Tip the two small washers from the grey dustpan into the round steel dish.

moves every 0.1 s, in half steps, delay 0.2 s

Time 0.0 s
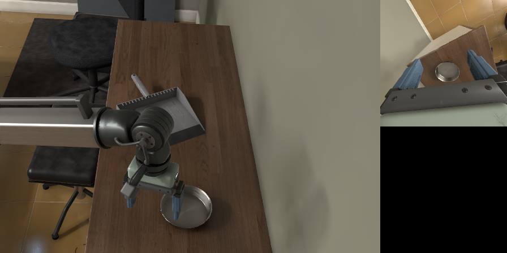C544 R496702399505599491405507529094e471653411

hold
R498502512498498500500
R498504530496496498496
R496506554494494498500
R491510572492492496495
R489512592488488496500
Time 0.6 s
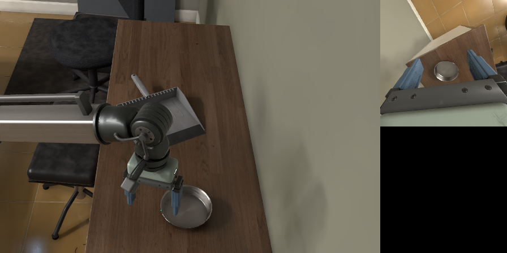C544 R495703404506599488404509527090e469654418

R489514604486486496500
R489514610488486496500
R487516612488486496497
R489516608486486496500
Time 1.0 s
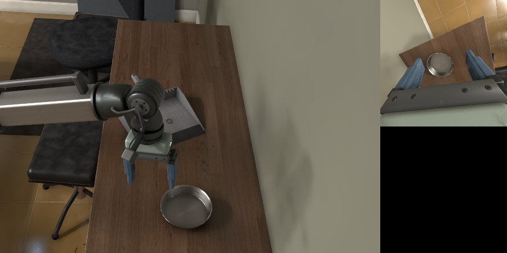C544 R493706426511597480402514516088e464658441

R489516614486486496500
R489516610488486498500
R489516614488486498496
R489516608488488498500
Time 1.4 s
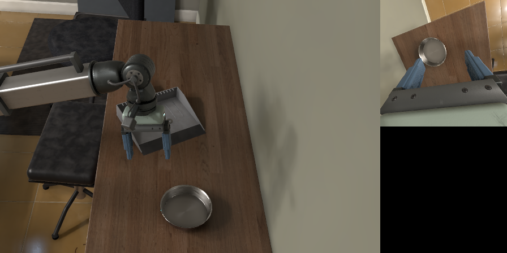C544 R490710452516594471402518503081e458663466

R487518612488486498500
R489518608488486500500
R489520614486486500496
R489520610486488500500
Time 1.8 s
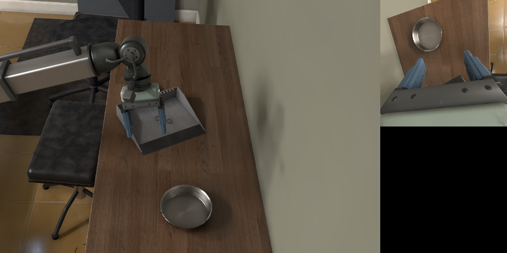C544 R488713472520592465402518493081e453668490

R489520610488488500500
R489520610488488500500
R489522612488486500496
R489524610488486502500
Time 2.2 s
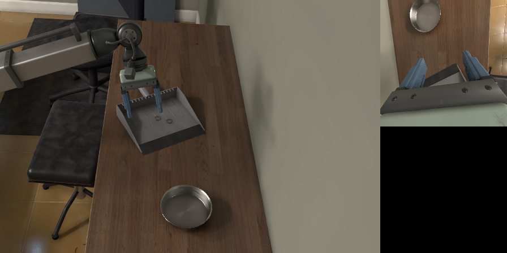C544 R485718499524587457403517481073e449674515

R489524610490488502500
R489524612490488502500
R489526608488488502497
R491530610488488504500
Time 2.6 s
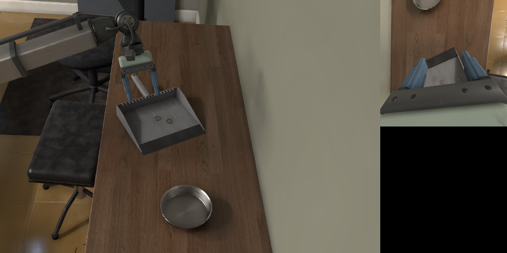C544 R483722519527584453405515472073e445680538

R491530610490488504500
R491532608490488504500
R491538606490488504496
R493542604490490504500
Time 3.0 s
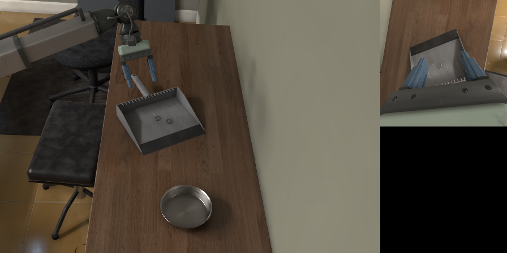C544 R481729542529580448408509463070e443687561

R493548600492490504500
R495556592492488504500
R499562574492490504496
R502562550494492506500
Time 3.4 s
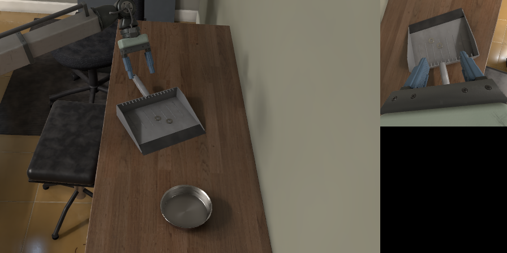C544 R480738563531577445411504455066e441698581

R504552520498494504500
R504534504500496502500
hold
R502504500
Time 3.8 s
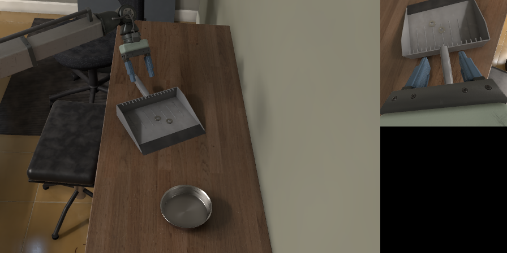C544 R480749570532576444413500451062e442708588

hold
R500500500500500500492
R502512494
R504534486500500500484
R508552478
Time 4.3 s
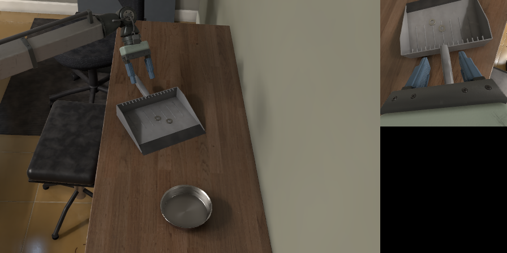C544 R481751569532576444413500451062e442709587

R510558478500500500476
R510554480
R506538486
R504520494
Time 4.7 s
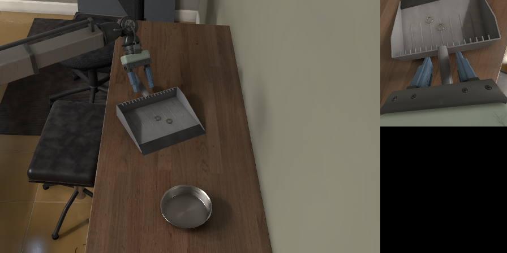C544 R482761565532576444413500451041e443719584

hold
hold
R498500500500500500462
hold
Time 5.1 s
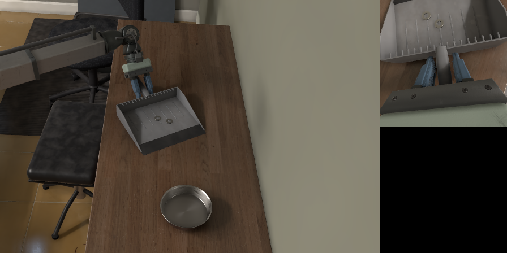C544 R483764564532576444413500451038e444721583

hold
hold
hold
hold
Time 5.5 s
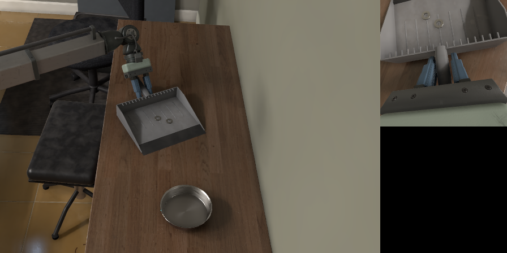C544 R483765564532576444413500451026e444721583

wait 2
R500488500
R502476498
R504460492500502500500
R510448482498504498500
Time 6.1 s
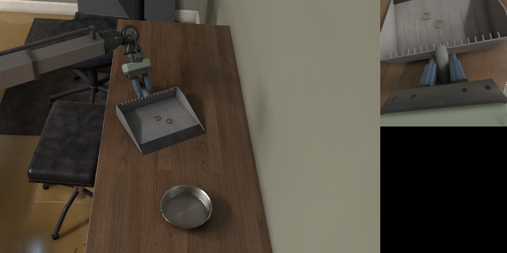C544 R483762564531577444413500451026e444719582

R520444464496510498500
R530448444496514500500
R539456426498518500500
R543464418498520498500
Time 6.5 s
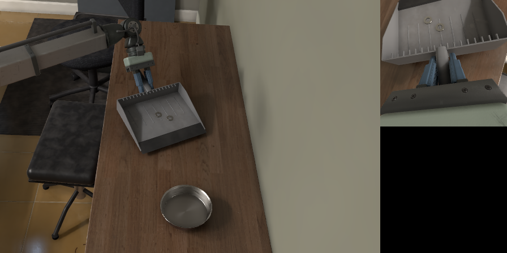C544 R486753559529577442410500455026e450710578

R547478414498522498500
R545486416498522498500
R543490420498520498500
R537492430498518500500
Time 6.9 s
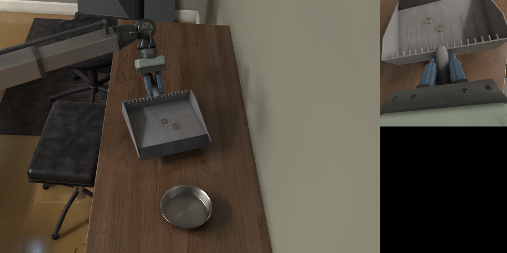C544 R495747542519577439405500470026e463705564

R531496442498514500500
R522498462498508500500
R512498478498504498500
hold
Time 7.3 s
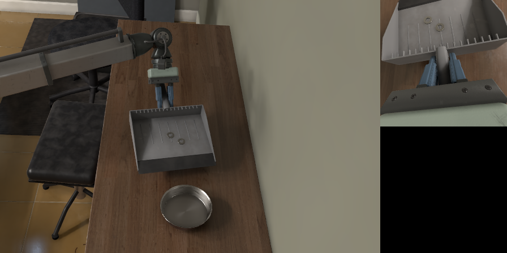C544 R503746527512577437402500482026e473704554

hold
R498498502496500500500
hold
hold
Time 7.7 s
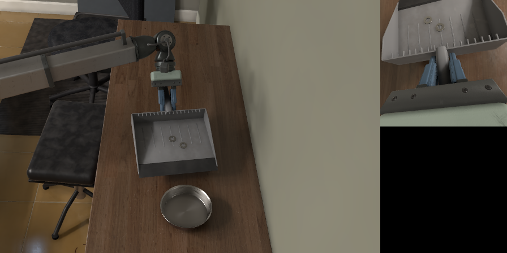C544 R503746526512577437402501482026e473704553

R504488494498502500500
R508478486498504500500
R516476470498506500500
R526480452498510500500
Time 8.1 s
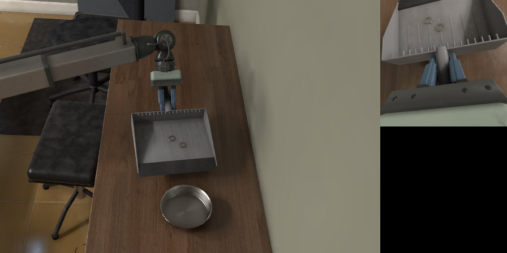C544 R504745525511576436401500483026e475703553

R537482432502516498500
R541478426506518498500
R531458430518514500500
R518440448530506500500
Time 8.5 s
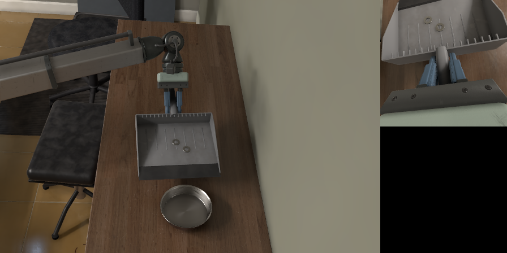C544 R511740512504578438400501494026e485698541

R508430458534502500500
R504434462534502500500
R502436460536502500500
R500442456538500500500
